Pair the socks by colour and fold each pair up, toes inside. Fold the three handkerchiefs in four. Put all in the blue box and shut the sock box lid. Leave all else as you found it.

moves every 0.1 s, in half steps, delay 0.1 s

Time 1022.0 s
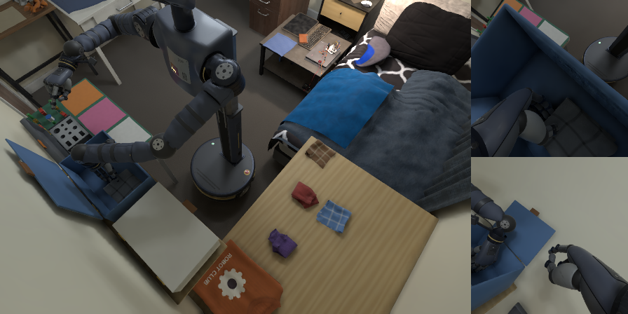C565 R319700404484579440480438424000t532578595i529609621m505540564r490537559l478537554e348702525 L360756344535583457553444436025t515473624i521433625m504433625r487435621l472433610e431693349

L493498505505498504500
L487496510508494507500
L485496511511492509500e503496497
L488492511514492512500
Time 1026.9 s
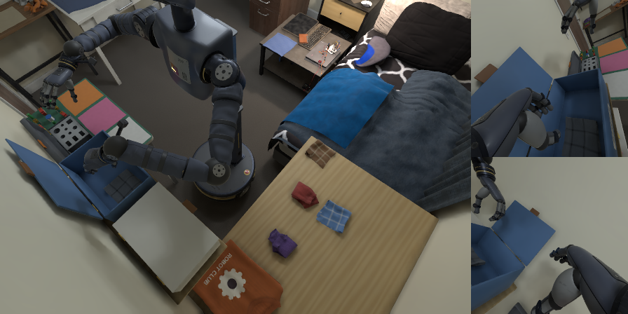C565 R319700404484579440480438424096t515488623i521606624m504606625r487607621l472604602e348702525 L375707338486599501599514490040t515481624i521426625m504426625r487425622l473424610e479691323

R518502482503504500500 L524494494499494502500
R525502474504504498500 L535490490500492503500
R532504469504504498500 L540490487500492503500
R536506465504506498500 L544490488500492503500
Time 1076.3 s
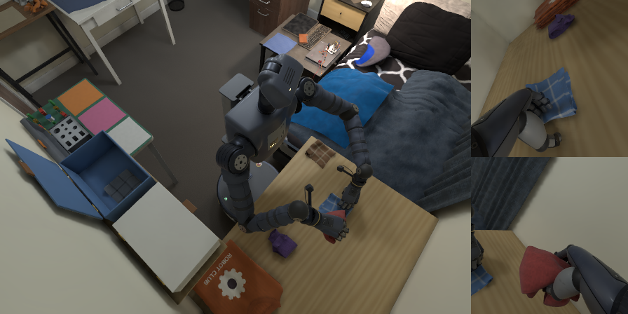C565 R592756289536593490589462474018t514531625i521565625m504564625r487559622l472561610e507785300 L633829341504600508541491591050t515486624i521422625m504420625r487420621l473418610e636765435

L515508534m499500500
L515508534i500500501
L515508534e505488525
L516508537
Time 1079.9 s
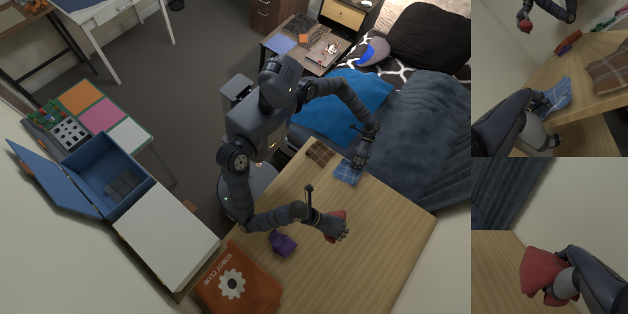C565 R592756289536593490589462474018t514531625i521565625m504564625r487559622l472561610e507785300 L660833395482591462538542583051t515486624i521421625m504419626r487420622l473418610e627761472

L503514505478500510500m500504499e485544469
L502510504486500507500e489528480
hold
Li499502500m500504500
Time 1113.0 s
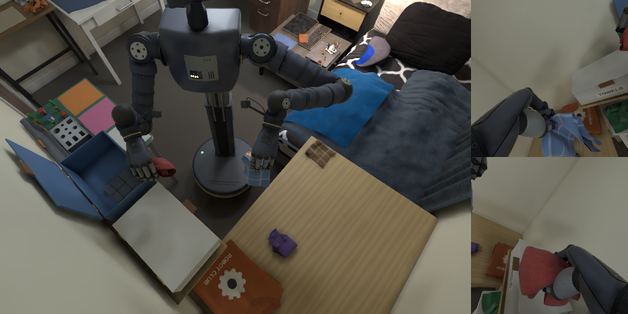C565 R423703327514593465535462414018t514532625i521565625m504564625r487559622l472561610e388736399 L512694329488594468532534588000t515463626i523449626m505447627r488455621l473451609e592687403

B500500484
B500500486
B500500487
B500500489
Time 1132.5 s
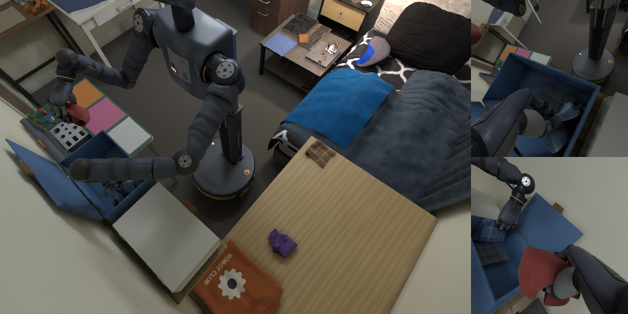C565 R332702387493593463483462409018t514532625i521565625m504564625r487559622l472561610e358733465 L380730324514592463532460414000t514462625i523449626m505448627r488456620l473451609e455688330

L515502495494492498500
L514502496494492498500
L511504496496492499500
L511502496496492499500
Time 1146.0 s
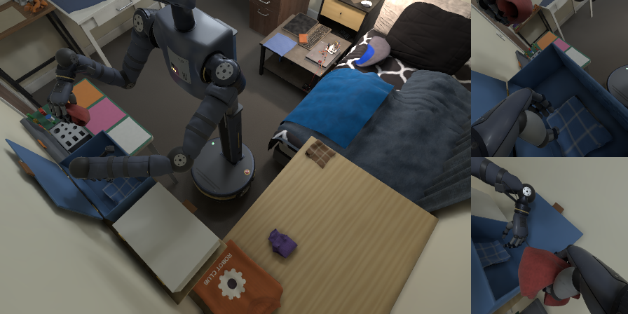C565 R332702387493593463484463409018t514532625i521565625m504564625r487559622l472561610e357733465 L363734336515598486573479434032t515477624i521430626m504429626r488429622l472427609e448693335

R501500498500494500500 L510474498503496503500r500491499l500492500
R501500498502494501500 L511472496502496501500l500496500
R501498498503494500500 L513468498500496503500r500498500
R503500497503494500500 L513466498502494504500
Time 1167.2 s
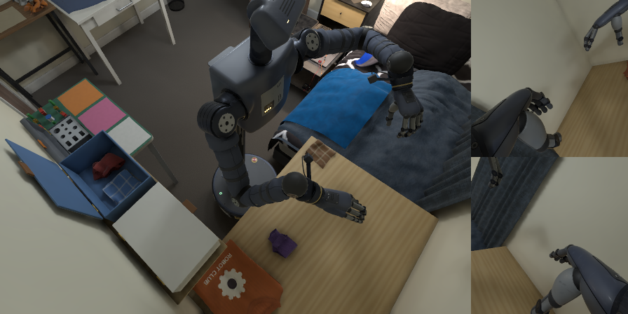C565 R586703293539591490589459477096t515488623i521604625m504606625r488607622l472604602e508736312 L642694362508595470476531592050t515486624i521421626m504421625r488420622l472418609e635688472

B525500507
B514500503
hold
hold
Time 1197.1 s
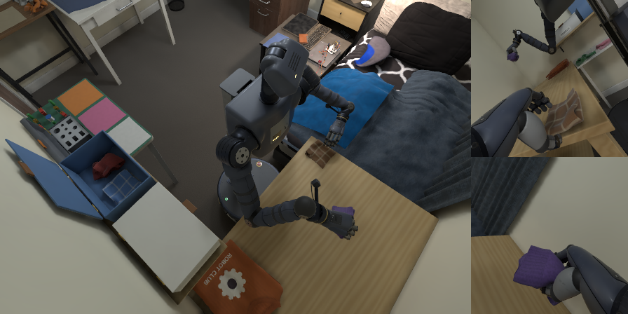C565 R594740289536593490589463475021t515528625i521564626m504564625r487559622l472561609e514772304 L624823424473584453542554573056t515489624i521418626m504418625r488417622l472415609e584766488

L501534498496500502500
L501532498497500500500
L498530499499500502500
L498528499
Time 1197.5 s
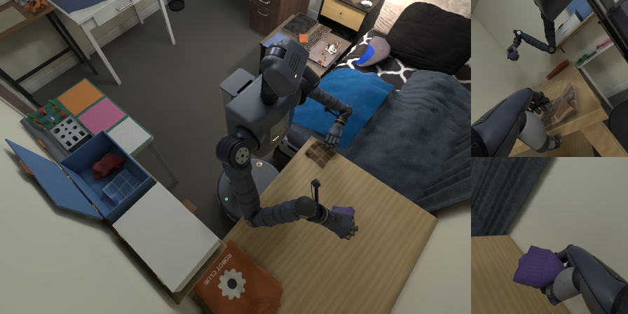C565 R594740289536593490589463475021t515528625i521564626m504564625r487559622l472561609e514772304 L624830423471582450541557571056t515489624i521418626m504418625r488417622l472415609e586769483

L500524500
L500520500
L500516500
L500510500
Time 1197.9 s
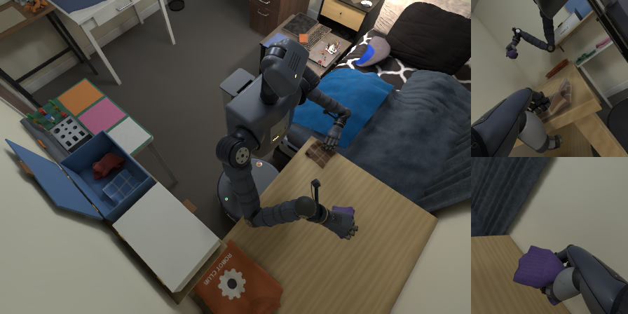C565 R594740289536593490589463475021t515528625i521564626m504564625r487559622l472561609e514772304 L624835423471582450541558571056t515489624i521418626m504418625r488417622l472415609e587771480

hold
L502504504
L506504508t500498500r500502500l500502500
L508502509t501494500i500503500m500502500r500505500l500505500
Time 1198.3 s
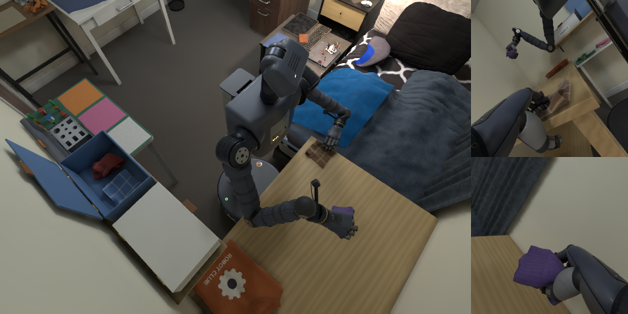C565 R594740289536593490589463475021t515528625i521564626m504564625r487559622l472561609e514772304 L625835424471582450541558571058t515488624i521416626m504415626r488417622l472416609e588771480

L508500509t500497500m500504500r500503500l500502500
L508500509t500494500m500502500r500503500l500502500
L506500508t501484498i499509499m500505499r500503500
Lt500498500i500502500m500501500l500502500
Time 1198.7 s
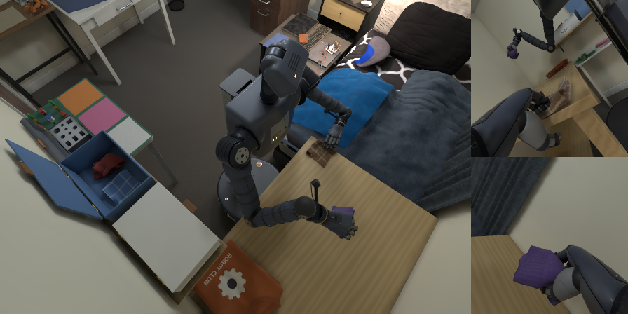C565 R594740289536593490589463475021t515528625i521564626m504564625r487559622l472561609e514772304 L626835425471582450541558571050t515482624i521418625m504417626r488420622l472419609e589771480

Lt500507500i500502500m500503500r500499500l500499500
L500502503i500502500m500503500
hold
Li500503500m501504500
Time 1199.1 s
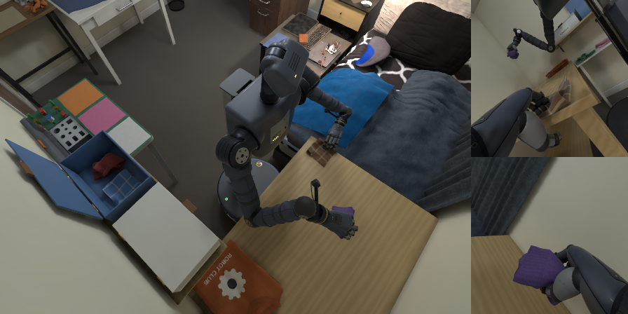C565 R594740289536593490589463475021t515528625i521564626m504564625r487559622l472561609e514772304 L627835426471582450541558571051t515485624i521419625m504418625r488420622l472419609e589771480

hold
Lt500499500i500501500m500502500r500504500l500503500
L502500501t500492500i500504500r500505500l500504500
Lt500498501i500502500r500502500l500501500
L500498500t500496501i500505500m500505500r500504500l500503500
L498498499t500496500i500505500m500505500r500506500l500504500
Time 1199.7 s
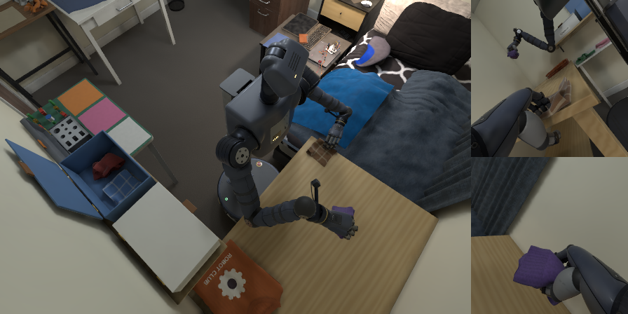C565 R594740289536593490589463475021t515528625i521564626m504564625r487559622l472561609e514772304 L627834426471582450541558571046t515482625i521421625m504421626r488423622l472422609e589770480

L498496499i500505500m500505500
Lt500495500i500505500m500507500r500506499l500505500
L502498501t500496500i500506500l500505500e503494505
L502496501t500496500i500506500m500508500r500506500l500505500
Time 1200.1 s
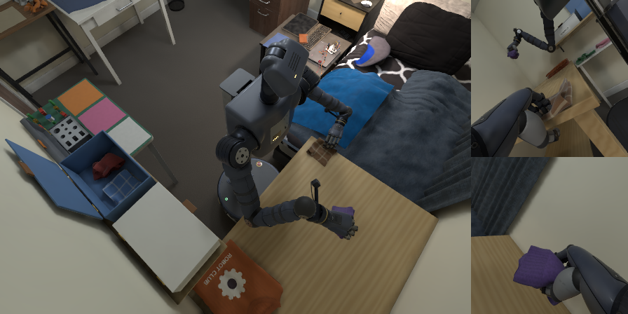C565 R594740289536593490589463475021t515528625i521564626m504564625r487559622l472561609e514772304 L627834426471582450541557571035t515476625i521427626m504426626r488430621l472428609e589770481

L503496503t500496500i500506500l500505500
L504494501t500496500i500506500m500507499r500505500l500505500
L505494504t500496500i500506500m500507499r500505500l500505500
L505490504t500495500i500507500m500506500r500506500l501506500
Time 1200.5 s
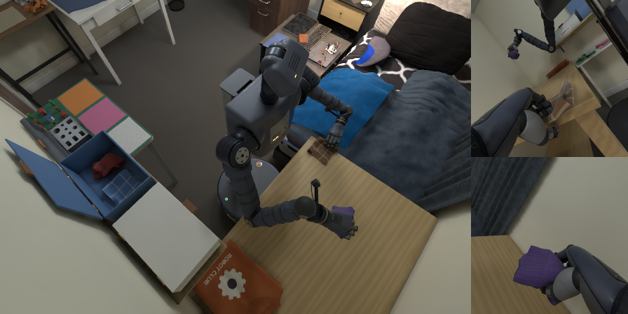C565 R594740289536593490589463475021t515528625i521564626m504564625r487559622l472561609e514772304 L627832426471582450541557571024t516472625i521433626m504433626r488436622l472434609e589769481

L503484503i500507500m500505500r500505500l501506500
L501484498t499495500i500507500m500506500r500506500l500506500
Lt499495500i500507500m500506500r500506500l500506500
L500498500t500495500i500507500m500506500r500506500l500506500
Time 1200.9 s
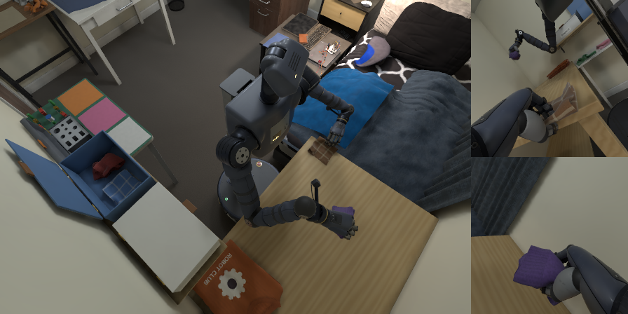C565 R594740289536593490589463475021t515528625i521564626m504564625r487559622l472561609e514772304 L628830426471582451541557571010t515466625i521442626m504440626r488443622l472441609e589768483

Lt500495499i500507499m500506499r500506500l500506500
Lt500494499i500508498m500506499r500506500l500506500
Lt500494500i500507498m500506500r500506499l500505500
Lt500498499m500505500
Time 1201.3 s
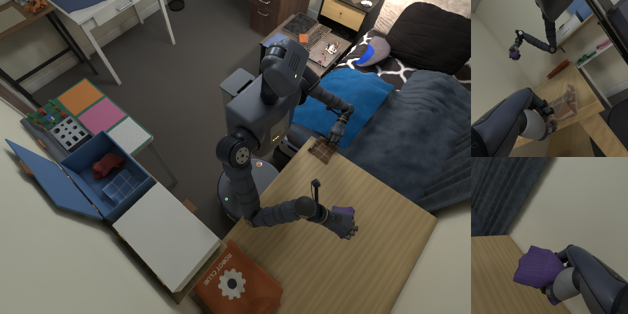C565 R594740289536593490589463475021t515528625i521564626m504564625r487559622l472561609e514772304 L628830426471582451541557571002t515464625i522448626m504447625r488450622l472449610e589768483

Li499502500m500506500
Lt502482494i498508497m501504497
Lt503469489i498514494m501506496
Lt505460481i498519490m501508494
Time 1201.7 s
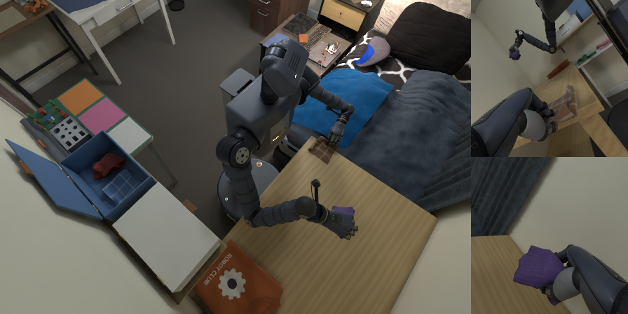C565 R594740289536593490589463475021t515528625i521564626m504564625r487559622l472561609e514772304 L628830426471582451541557571000t514465625i521450626m504450626r488453621l472451610e589768483

Li498519491
Lt505461481
hold
hold
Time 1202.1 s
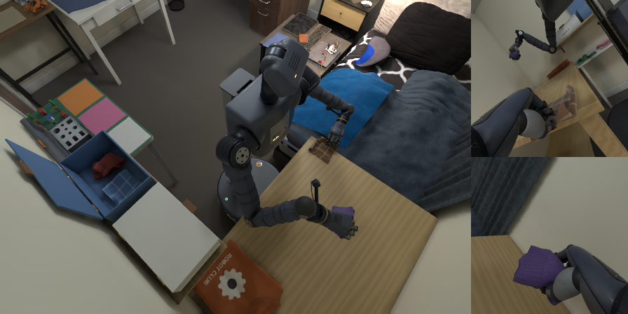C565 R594740289536593490589463475021t515528625i521564626m504564625r487559622l472561609e514772304 L628830426471582451541557571000t514462625i520447626m503449625r488453621l472451610e589768483

L498494499501500498500
L498490499i499523490
L498486496503500497500m502511495
L497482495505500497500
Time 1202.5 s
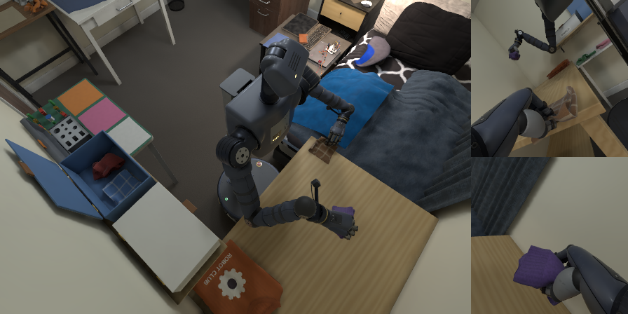C565 R594740289536593490589463475021t515528625i521564626m504564625r487559622l472561609e514772304 L628828426472583452542556572000t514462625i520448626m504449625r488453621l472451610e588768484

L497480495505500497500
L497478495505500497500
L495478493505500497500
L495476490505500497500
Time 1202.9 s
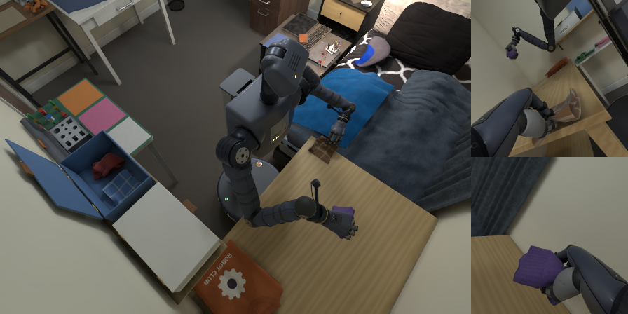C565 R594740289536593490589463475021t515528625i521564626m504564625r487559622l472561609e514772304 L627823425474586455543551574000t514462625i520448626m505449626r488453621l472451610e586765487

L494474489505500497500
L492474488508498497500
L490476487510498495500
L490474484508498494500
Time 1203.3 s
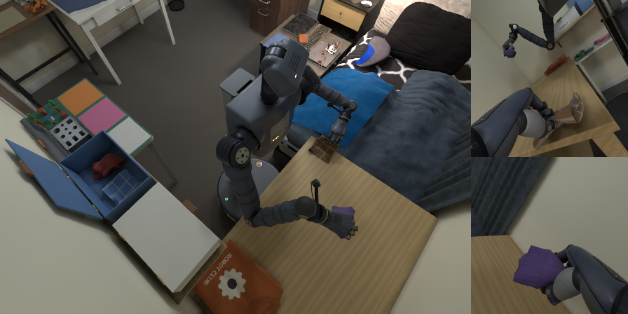C565 R594740289536593490589463475021t515528625i521564626m504564625r487559622l472561609e514772304 L625818422478589461544545578000t514462625i520448626m505449626r488453621l472451610e584763491

L489474482507498495500
L487474481508498497500e497484516
L489474482508498497500
L489474485505498497500
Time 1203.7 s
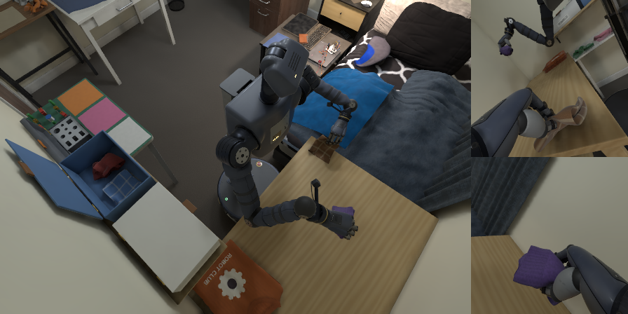C565 R594740289536593490589463475021t515528625i521564626m504564625r487559622l472561609e514772304 L623813419481592466544539580000t514462625i520448626m505449626r488453621l472451610e583761493

L492472485504498498500
L492472485504496498500
L490474487503496497500
L492476488501496498500
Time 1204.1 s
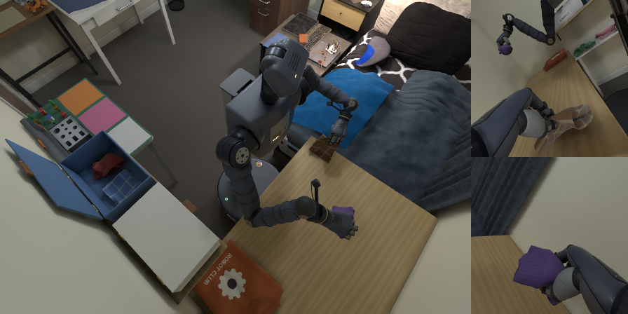C565 R594740289536593490589463475021t515528625i521564626m504564625r487559622l472561609e514772304 L622807416483594469543535583000t514462625i520448626m505449626r488453621l472451610e582758495

L492476488503496500500
L492476488503496500500
L495478488501496498500
L495480490501496498500
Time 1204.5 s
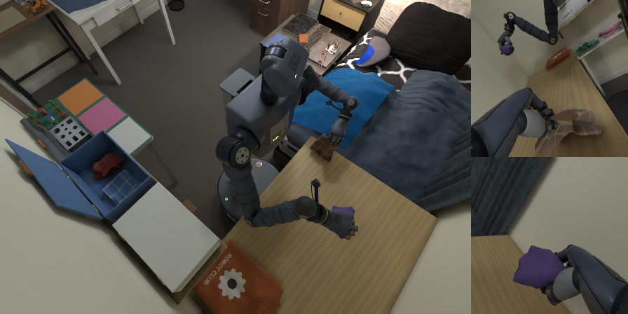C565 R594740289536593490589463475021t515528625i521564626m504564625r487559622l472561609e514772304 L620802413485594470541534585000t514462625i520448626m505449626r488453621l472451610e581757497

L495480490503496500500
L497482492503498500500
L497486495501498498500
L497488495501498498500
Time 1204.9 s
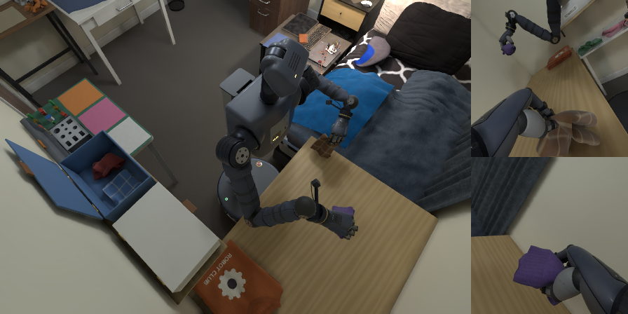C565 R594740289536593490589463475021t515528625i521564626m504564625r487559622l472561609e514772304 L619798411487595471539532586000t514462625i520448626m505449626r488453621l472451610e581756497

L498492496
hold
hold
hold
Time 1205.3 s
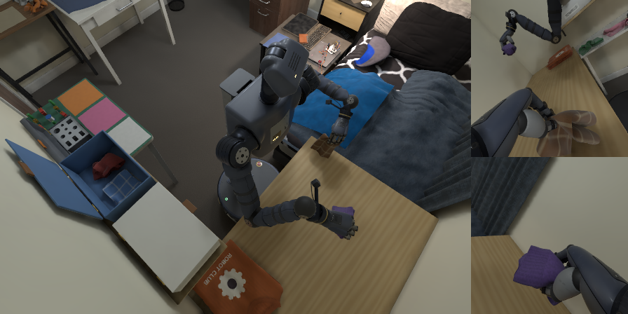C565 R594740289536593490589463475021t515528625i521564626m504564625r487559622l472561609e514772304 L619797410487595472539531587000t514462625i520448626m505449626r488453621l472451610e581756498

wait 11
L504492495500498500500
L509486489500494500500
L512482484500492500500
L514478480500492500500
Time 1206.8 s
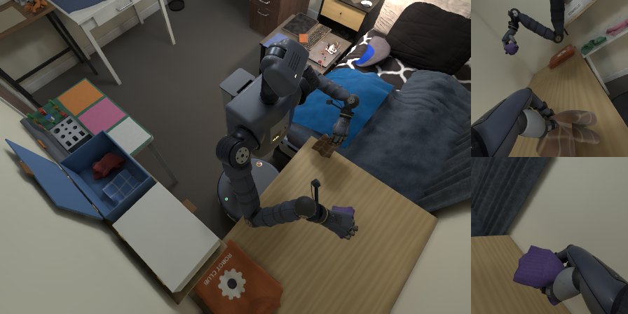C565 R594740289536593490589463475021t515528625i521564626m504564625r487559622l472561609e514772304 L621794408488595471536531588000t514462625i520448626m505449626r488453621l472451610e582756497

L515474479498490499500
L517472477497488500500
L518472476499488502500
L519468474500488500500
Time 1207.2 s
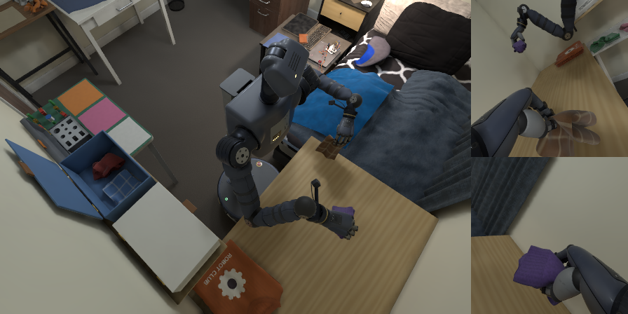C565 R594740289536593490589463475021t515528625i521564626m504564625r487559622l472561609e514772304 L624789404490595469529532590000t514462625i520448626m505449626r488453621l472451610e585756496

L519466472498488499500
L520464470497486500500
L520462470497486500500
L522460469497484500500
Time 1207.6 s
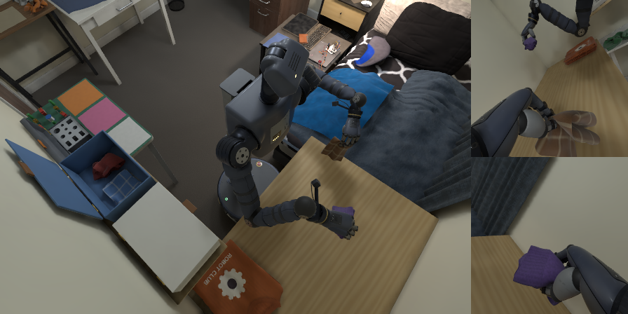C565 R594740289536593490589463475021t515528625i521564626m504564625r487559622l472561609e514772304 L629780397494594467519533592000t514462625i520448626m505449626r488453621l472451610e591756494

L520460467497484500500
L520458467497484500500
L520456467500484500500
L519456466500484500500
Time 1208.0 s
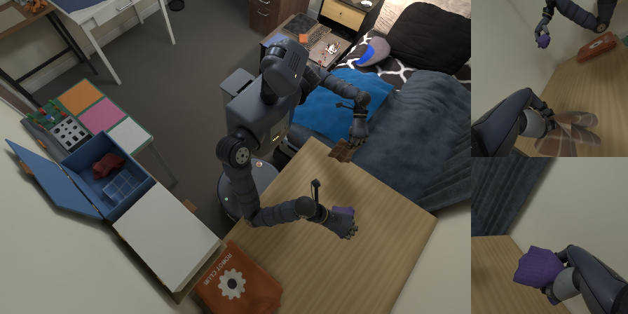C565 R594740289536593490589463475021t515528625i521564626m504564625r487559622l472561609e514772304 L634772390497594466509534594000t514462625i520448626m505449626r488453621l472451610e596756492

L519454466498484499500
L519454466498482499500
L519454466500482500500
L517454467500484500500
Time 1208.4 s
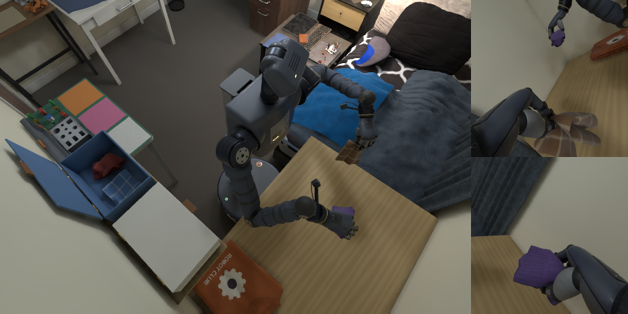C565 R594740289536593490589463475021t515528625i521564626m504564625r487559622l472561609e514772304 L638762383502594466497534594000t514462625i520448626m505449626r488453621l472451610e606753489

L516454466500484500500
L516454466498484499500
L516454469497484500500
L515456471499484502500
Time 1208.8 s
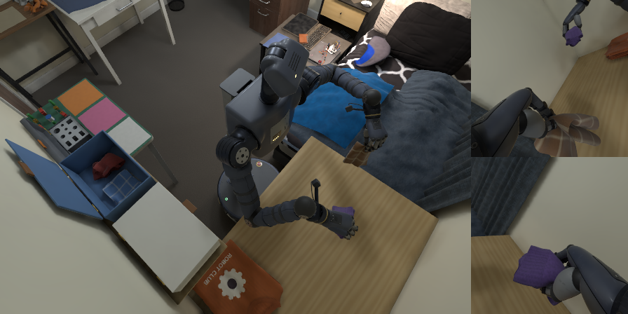C565 R594740289536593490589463475021t515528625i521564626m504564625r487559622l472561609e514772304 L642751375506594466484534593000t514462625i520448626m505449626r488453621l472451610e619747484

L513456469500484500500
L512458471498486499500
L511460472500486500500
L509462474500486500500
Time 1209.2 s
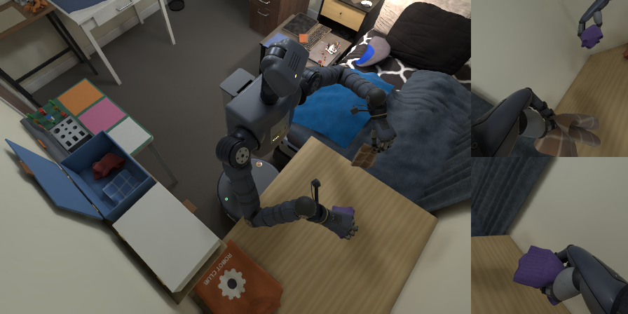C565 R594740289536593490589463475021t515528625i521564626m504564625r487559622l472561609e514772304 L645743369509594467475534590000t514462625i520448626m505449626r488453621l472451610e626744478

L510464477498488499500
L508468478500490500500
L507470480500490500500
L506472481500490500500
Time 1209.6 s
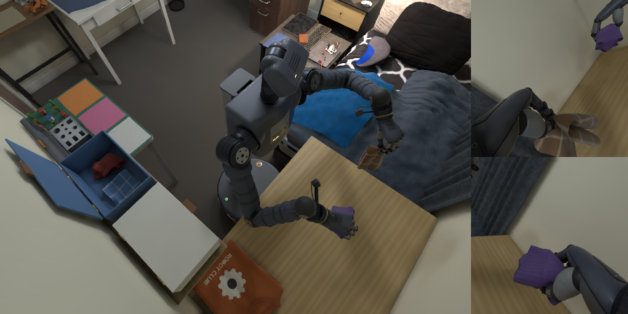C565 R594740289536593490589463475021t515528625i521564626m504564625r487559622l472561609e514772304 L647735364512594468467534588000t514462625i520448626m505449626r488453621l472451610e633743469

L504476483500492500500
L503480487498494499500
L501488493
hold
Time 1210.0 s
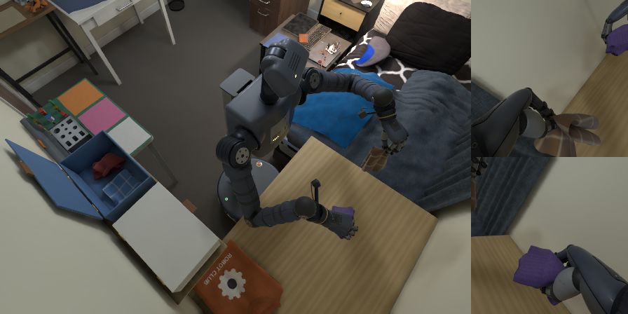C565 R594740289536593490589463475021t515528625i521564626m504564625r487559622l472561609e514772304 L648730360514594468462535586000t514462625i520448626m505449626r488453621l472451610e637742461

hold
hold
hold
hold
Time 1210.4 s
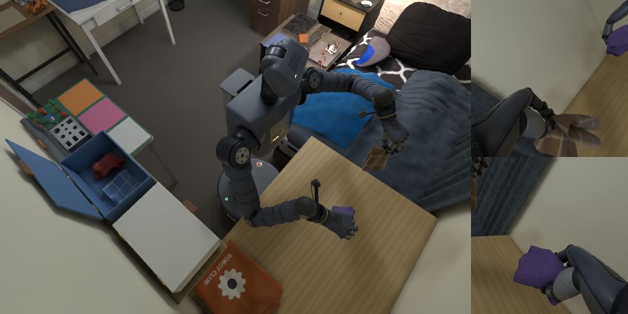C565 R594740289536593490589463475021t515528625i521564626m504564625r487559622l472561609e514772304 L648730360514594468462535586000t514462625i520448626m505449626r488453621l472451610e637742461

hold
hold
hold
L500500500502500501500
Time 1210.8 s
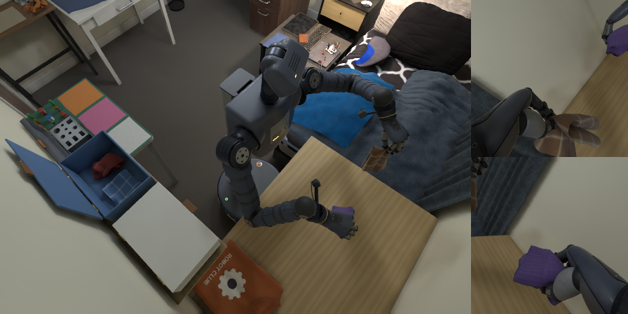C565 R594740289536593490589463475021t515528625i521564626m504564625r487559622l472561609e514772304 L648730360514594468462535586000t514462625i520448626m505449626r488453621l472451610e637742461

hold
R500496500 L500494500
R500484500e500486500 L500484500e500486500
R499472502e497470500 L500472500e499472502
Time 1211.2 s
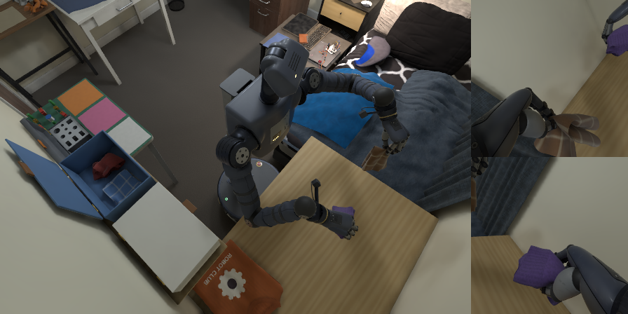C565 R594740289536593490589463475021t515528625i521564626m504564625r487559622l472561609e514772304 L648730360514594469462534586000t514462625i520448626m505449626r488453621l472451610e637741460

R499460502e497460500 L499460502e499462502
R499452502e503454497 L497452500e501456498
R500444500e508450494 L498446499e504452495
R500452500e504454498 L500452500e503456497
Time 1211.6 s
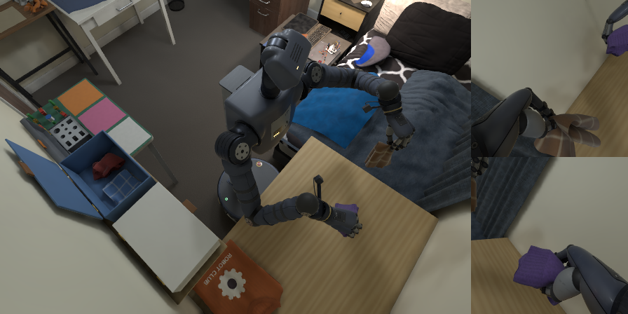C565 R594728289536593490589463475021t515528625i521564626m504564625r487559622l472561609e515761303 L648718360514594469462534586000t514462625i520448626m505449626r488453621l472451610e638731460

R500460500e499460502 L500458500e499458502
R500458500e500458500 L500458500e500458500
R498454499e501458498 L499456502e500458500
R498458499e500460500 L499458502e499458502
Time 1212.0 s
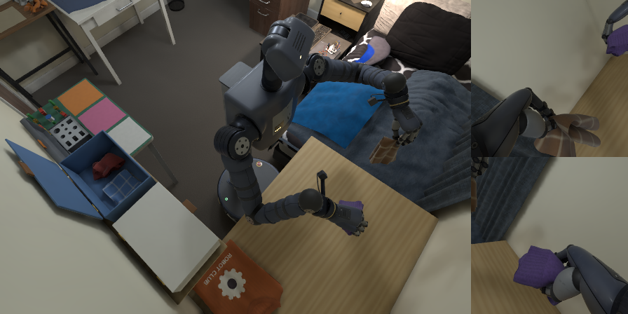C565 R594720289536593490589463475021t515528625i521564626m504564625r487559622l472561609e515754303 L648710360514594469462534586000t514462625i520448626m505449626r488453621l472451610e638723460

R500462500e499462502 L500460500e499460502
R500460500e499460502 L500460500e500460500
R500458500e500458500 L500458500e500458500
R499458502e500460500 L500460500e499458502
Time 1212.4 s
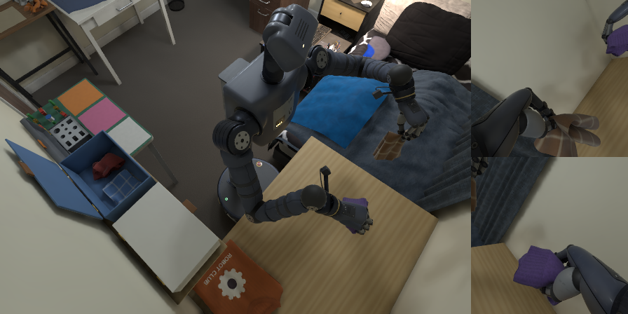C565 R594711289536593490589463475021t515528625i521564626m504564625r487559622l472561609e515745303 L648701360514594469462534586000t514462625i520448626m505449626r488453621l472451610e638714460

R499460502e499462502 L500462500e499460502
R500468500e493464505 L500468500e496464505
R500480500e492474506 L498478499e495472506
Le497488503
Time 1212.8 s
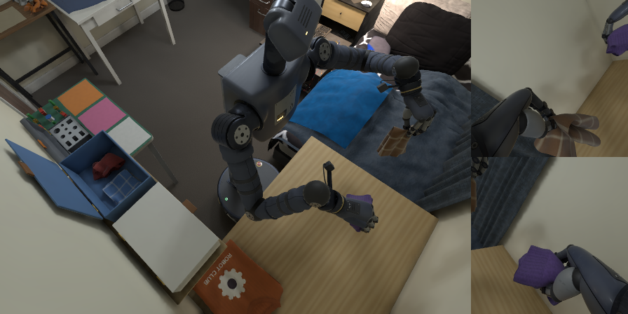C565 R594703289536593490589463475021t515528625i521564626m504564625r487559622l472561609e514736304 L648693360514594469462534586000t514462625i520448626m505449626r488453621l472451610e637706460

R500498500
hold
hold
hold
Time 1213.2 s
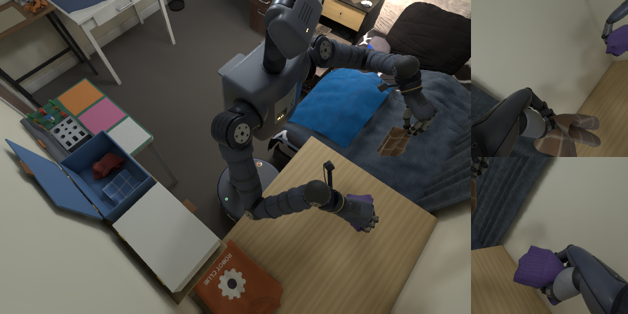C565 R594703289536593490589463475021t515528625i521564626m504564625r487559622l472561609e514735304 L648693360514594469462534586000t514462625i520448626m505449626r488453621l472451610e637704461

L499498502
hold
hold
B498500499
